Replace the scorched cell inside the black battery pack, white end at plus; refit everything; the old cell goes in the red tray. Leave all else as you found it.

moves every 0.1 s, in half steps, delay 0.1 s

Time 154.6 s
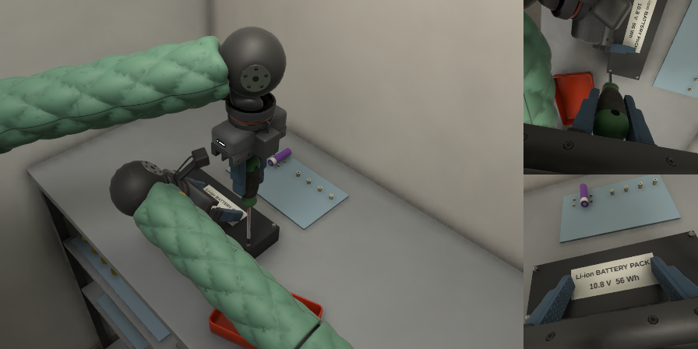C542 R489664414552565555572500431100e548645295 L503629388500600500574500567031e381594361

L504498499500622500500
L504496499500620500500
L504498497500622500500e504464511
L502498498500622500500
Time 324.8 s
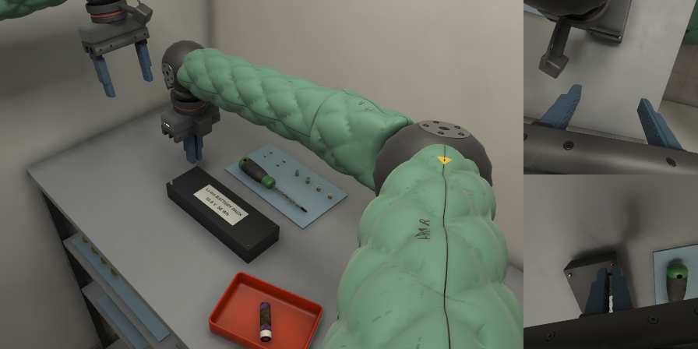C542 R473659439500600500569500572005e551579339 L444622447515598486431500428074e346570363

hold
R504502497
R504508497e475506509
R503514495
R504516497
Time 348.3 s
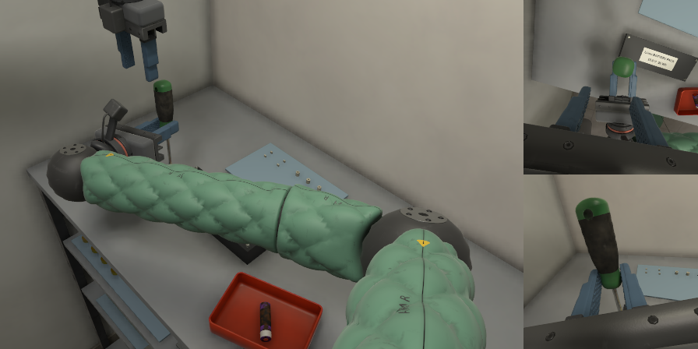C542 R462630432551513585586490450025e550602330 L455603429500600500578501437052e347564365

R473488489524518499500e433520513 L503496495
R491490494512508500500e463510507
Re482506503 L506496497500500502500
hold
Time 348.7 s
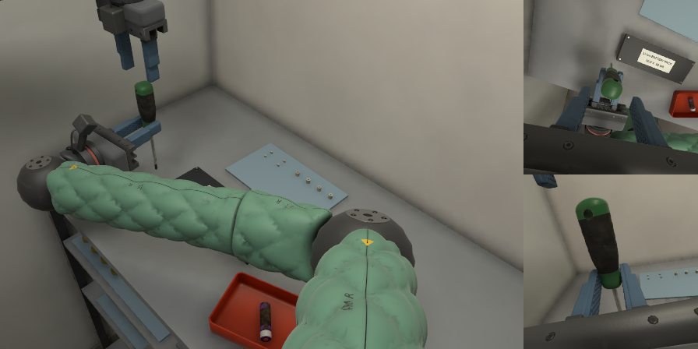C542 R457629430560500580580500440025e537606333 L455603428500600500580500439052e347565365

R502496498
hold
hold
hold
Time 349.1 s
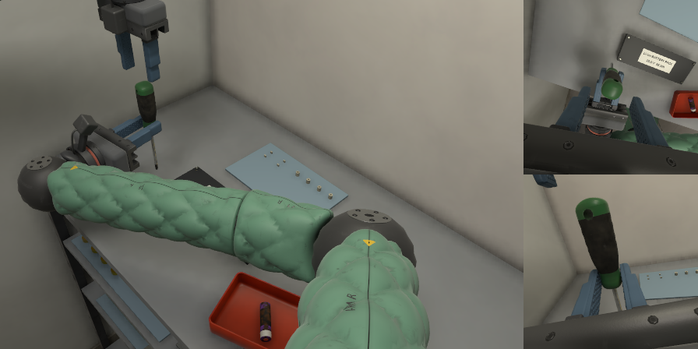C542 R457629430560500580580500440025e537606333 L455603428500600500580500440052e347564365

L503496495
hold
hold
hold
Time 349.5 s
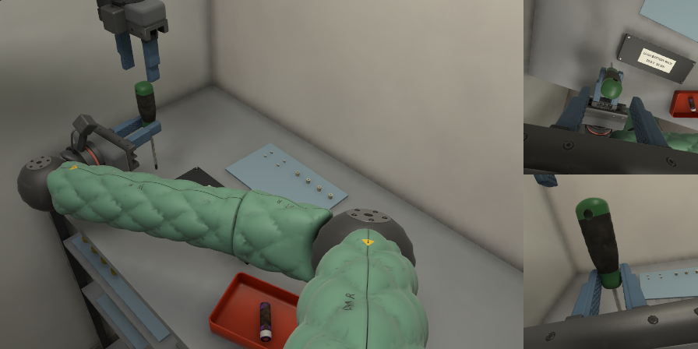C542 R457629430560500580580500440025e537606333 L455603428500600500580500440052e347564365

hold
L502508498
L502524498
L504548497
L504562497
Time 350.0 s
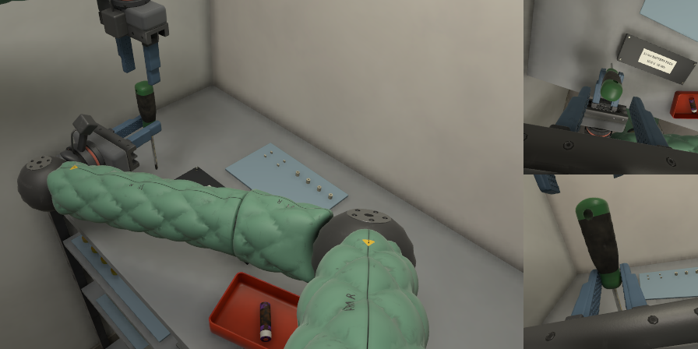C542 R457629430560500580580499440025e537606333 L455606428500600500580500440052e347566364

L504570497
L502560498
L501544496
L501524496e515510501
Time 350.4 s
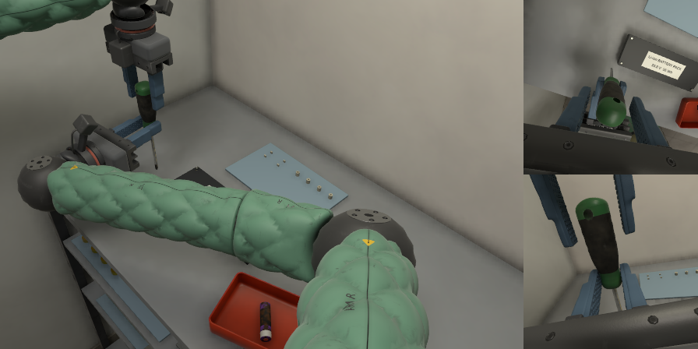C542 R457629430560500580580499440025e537606333 L456619428500600500580500440052e347573363

L502508498
hold
hold
L502496498500500500460
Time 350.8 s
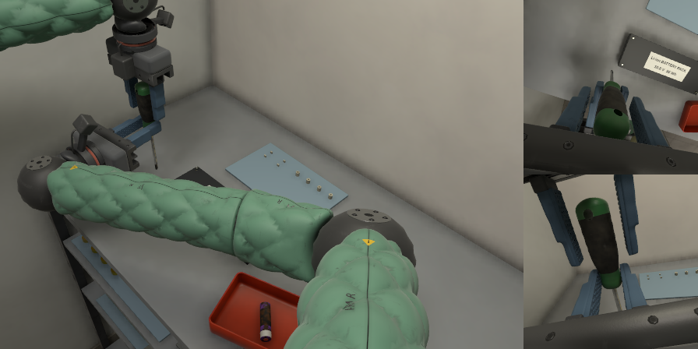C542 R457629430560500580580500440025e537606333 L455623428500600500580500439052e347573363

L502496498500500500460
L504496497500500500460
L502496498500500500468
hold
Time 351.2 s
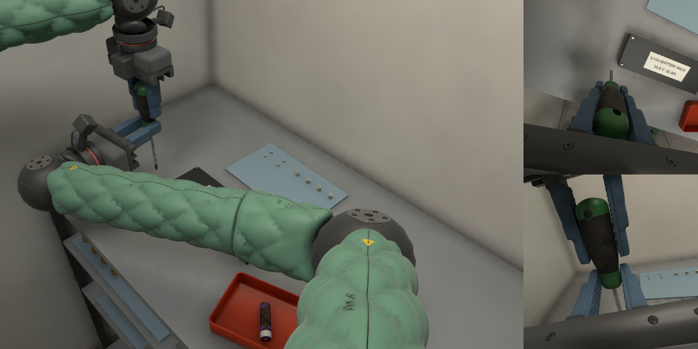C542 R457629430560500580580499440025e537606333 L456623428500600500580500439032e347573363

hold
R501496496500502502520
hold
hold
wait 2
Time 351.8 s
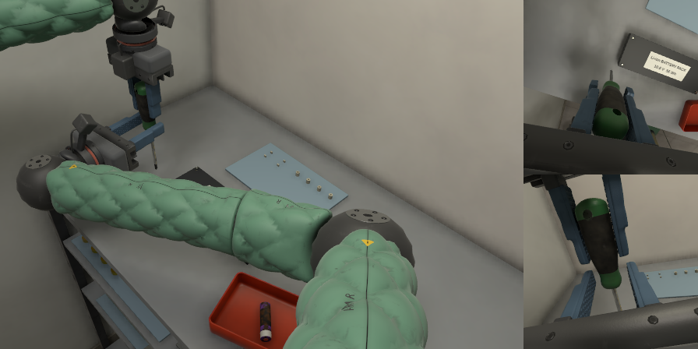C542 R457629430561501580580500439045e536606333 L455623428500600500579500439032e347573363

hold
R499498492
R490498481
R481502463498500502500
R478506447491500508500e490520492
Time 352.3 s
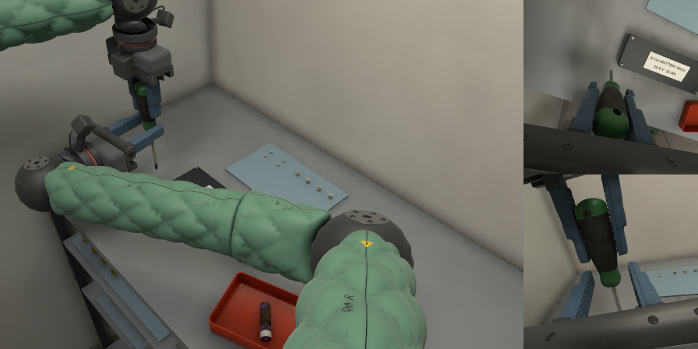C542 R456629428561501579579500439045e536607333 L456623428500600500580500439032e347574363

R491520441481502516500e503528481
R518532446468504526500e523536469
R541548449458504535500e538548456
R555554455454504537500e546548451
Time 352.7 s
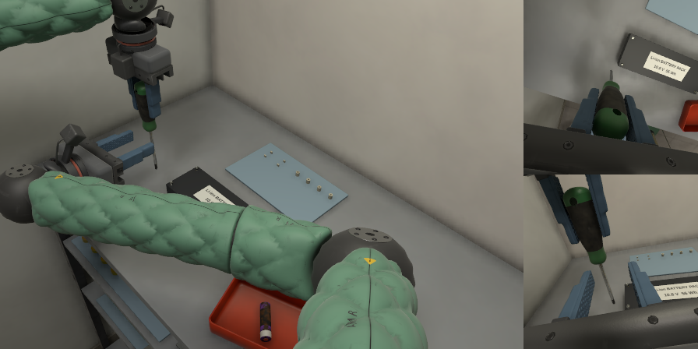C542 R454633418561518578579500438045e538612329 L455623428500600500580500439032e347573363

R565558455456506537540e549548446
R574562451461510532540e552546441
R579560456472512524540e548538444
R584558470479512518540e549528448
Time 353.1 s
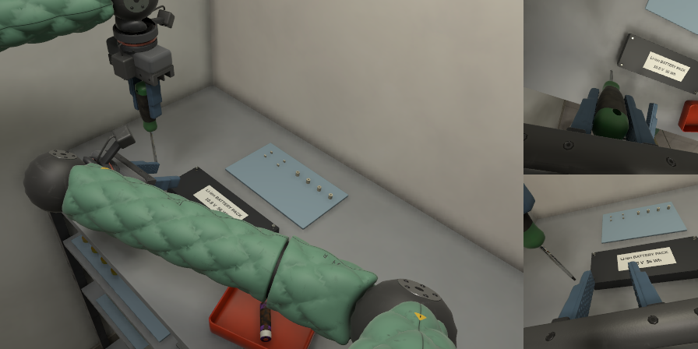C542 R467646409554554564576500435049e550622318 L456623428500600500580500439032e347574363

R578548495488510512529e540514464
R572538523
R558532536498502502500
R543532535
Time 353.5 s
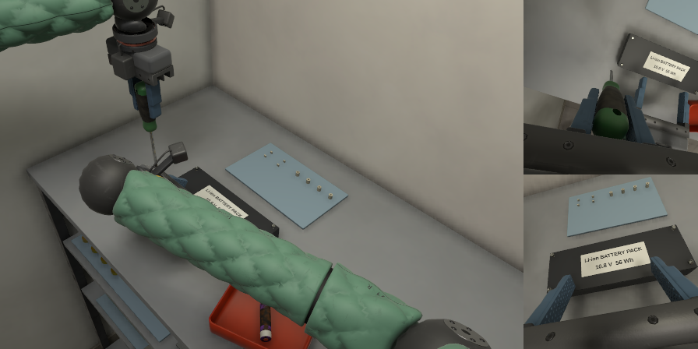C542 R483656407553566554572500430100e560625309 L456623428500600500580500439032e347574363

R526530521
R512526508
R502518500
R497510496
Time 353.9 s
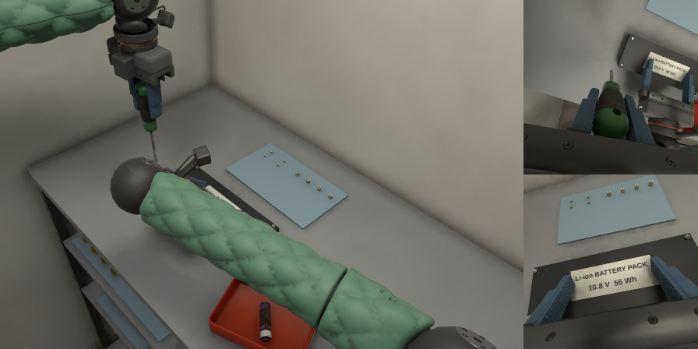C542 R489663413552566554571500430100e561626307 L456623428500600500580500439032e347574363

R500508498
hold
hold
hold
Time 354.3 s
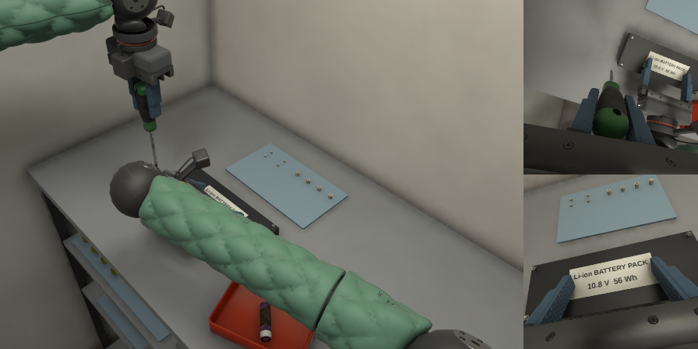C542 R489664413553566554571500430100e561627307 L456623428500600500580500439032e347574363

hold
L502498498500458500500
L503498495500414500500
L505502495500396500500
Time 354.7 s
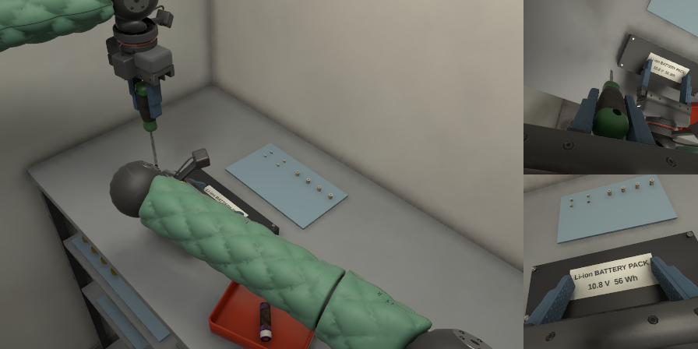C542 R489664413553565554571500430100e561627307 L456623428500600500585500448032e347574363

L509504494500394500500e522524498
L513506493500392500500e526524499
L515508493502392500500e528528499
L515510491500392500500e528534497
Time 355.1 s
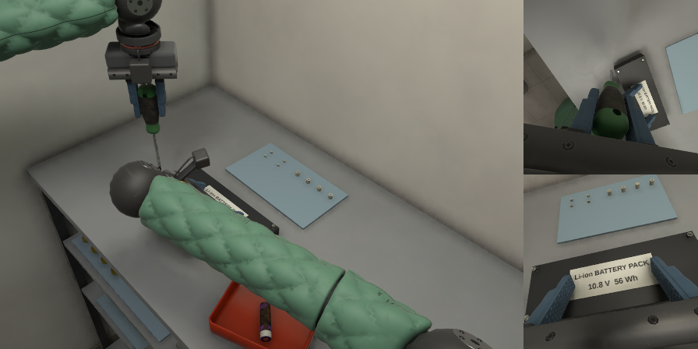C542 R489664413553565554571500430100e561626307 L457624428500600500598500520032e350579362

Re493498507 L515506493500394500500e530530496
L515506491500396500500e530530496
L515504491502394500500e529532494
L511504494502392500500e529534494
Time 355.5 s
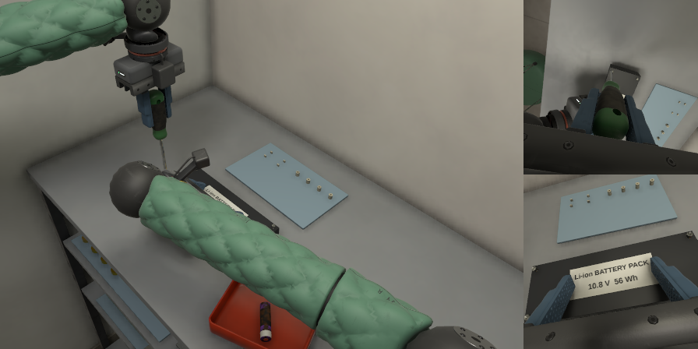C542 R489664413553565554571500430100e561626307 L460626427500600500557500582032e353585361

L507504495500400500500e529532494
L503508495500436500500e522522496
L501516496
L500518498
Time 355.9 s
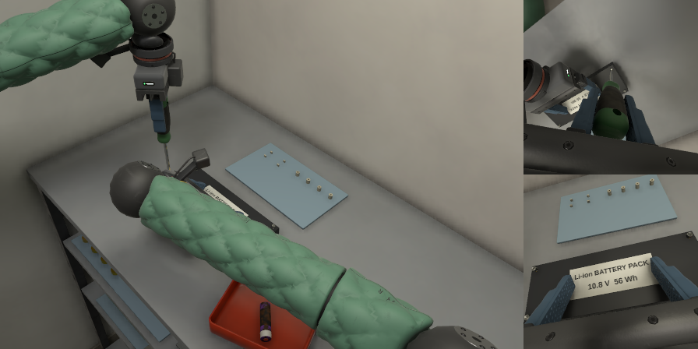C542 R489664413553565554572500430100e561626307 L462628426500600500495500600032e356591359

L500516498500508500500
L498510498500546500500
L498508500500588502500
L498508502498612502500e505470513
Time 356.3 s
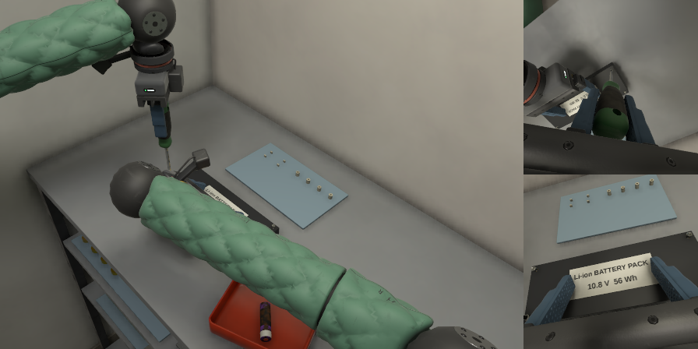C542 R489664413553565554572500430100e561626307 L462631426501600501505499600032e355592359

L500508502498616502500e505466513
L498508500500616502500
L500506500502618502500
L500508500500618500500
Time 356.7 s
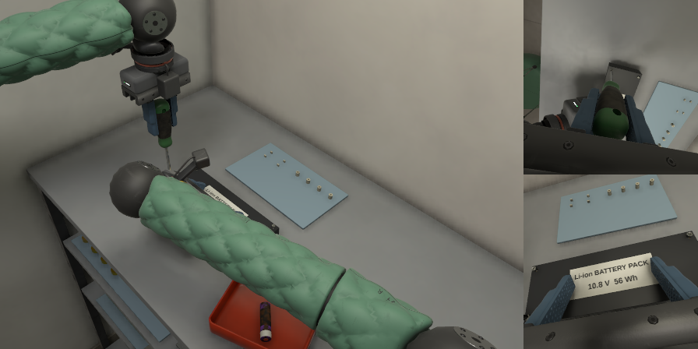C542 R489664413553565554572500430100e561626308 L462631426500600500575500566032e354585361

L500508500500620500500e506476509
L500508500500616500500e506476509
L502508500500616500500e510480508
L504508499500618502500e511484506
